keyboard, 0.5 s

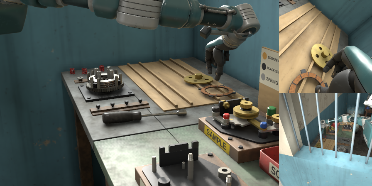R 218 349 1172, -4 99 14, -30 -15 94, 18, tips 15 24 125, 15 70 125, 6 44 74, -10 40 66, -22 39 59. Base. Camera 411, -1 33 94, 100 3 0

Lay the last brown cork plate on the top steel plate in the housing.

> a2 f12 w10 x6 thumb 0 5 0 index 0 -4 0
